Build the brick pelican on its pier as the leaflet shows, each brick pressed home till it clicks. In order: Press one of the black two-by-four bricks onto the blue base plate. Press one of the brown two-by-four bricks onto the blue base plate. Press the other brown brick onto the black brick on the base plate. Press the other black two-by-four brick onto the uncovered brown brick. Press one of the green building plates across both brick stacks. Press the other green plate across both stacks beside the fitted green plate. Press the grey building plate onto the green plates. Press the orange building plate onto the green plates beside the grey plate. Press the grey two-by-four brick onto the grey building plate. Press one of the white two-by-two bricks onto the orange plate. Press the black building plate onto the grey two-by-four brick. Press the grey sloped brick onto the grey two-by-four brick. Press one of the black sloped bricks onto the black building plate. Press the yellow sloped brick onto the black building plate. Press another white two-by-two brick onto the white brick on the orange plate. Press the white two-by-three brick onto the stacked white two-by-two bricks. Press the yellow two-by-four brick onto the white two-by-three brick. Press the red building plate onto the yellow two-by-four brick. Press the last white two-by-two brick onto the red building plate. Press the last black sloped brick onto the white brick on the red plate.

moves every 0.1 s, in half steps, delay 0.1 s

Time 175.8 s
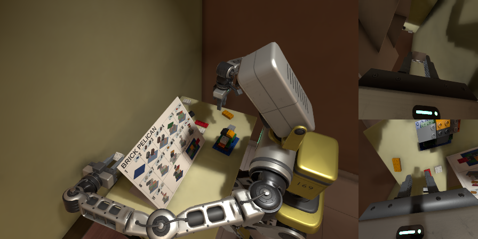C547 R540670426500600500441500419034e593636469 L425657351533535588408494538030e476646284

L522428498496510504500
L535430507491510505500
L549438515489510505500
L560446520487512505500
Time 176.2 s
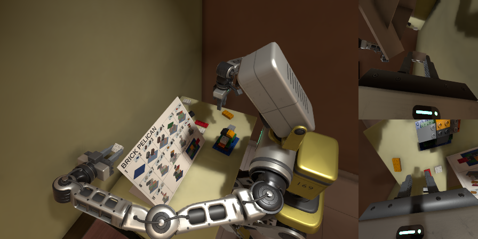C547 R540670426500600500441500419034e593636469 L430642351538540584411493544030e476638285

L570460521487514505500e513474469
L576474521487514507500
L581492518489514505500
L583506514491514505500
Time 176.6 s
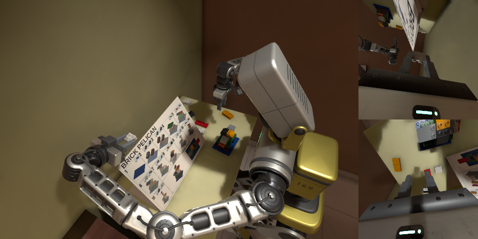C547 R540670426500600500441500419034e593636469 L446635356544549575416494553030e478633279

L583518512493514505500
L583526510494512503500
L582534508496512504500
L578540505496512504500
